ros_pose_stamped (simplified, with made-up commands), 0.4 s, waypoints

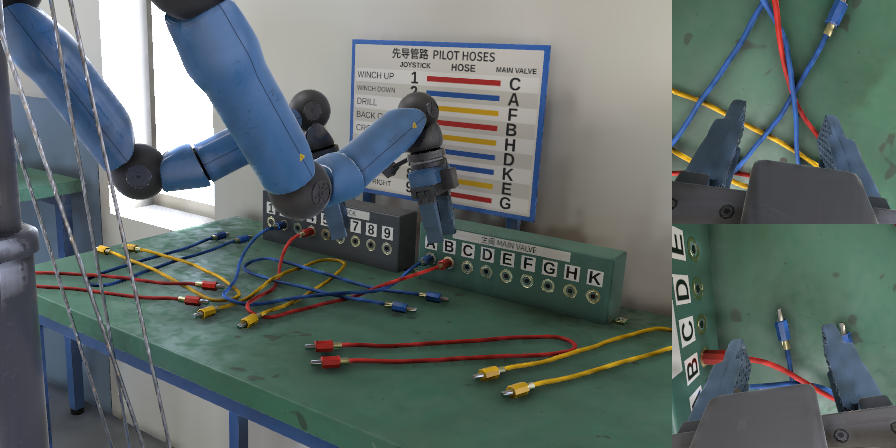R 595 -300 141, 4 -26 -96, -98 -18 0, 60. L 494 -142 142, 14 -23 -96, -85 -53 0, 60. Base. Camera -581 -958 495, 77 59 -25, 61 -79 2
right_pose: {position: {x: 0.5955, y: -0.3000, z: 0.1414}, orientation: {x: 0.761, y: -0.636, z: 0.101, w: 0.087}}
right_gripper: {position: 0.0600}
left_pose: {position: {x: 0.4937, y: -0.1416, z: 0.1416}, orientation: {x: 0.866, y: -0.481, z: 0.119, w: 0.066}}
left_gripper: {position: 0.0602}
base: {forward: 0.0000, left: 0.0000, turn_left: 0.000}

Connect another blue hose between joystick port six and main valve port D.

right_pose: {position: {x: 0.5955, y: -0.3067, z: 0.1391}, orientation: {x: 0.761, y: -0.636, z: 0.098, w: 0.084}}
left_pose: {position: {x: 0.4936, y: -0.1483, z: 0.1406}, orientation: {x: 0.867, y: -0.481, z: 0.117, w: 0.062}}
base: {forward: -0.0001, left: -0.0774, turn_left: -0.002}
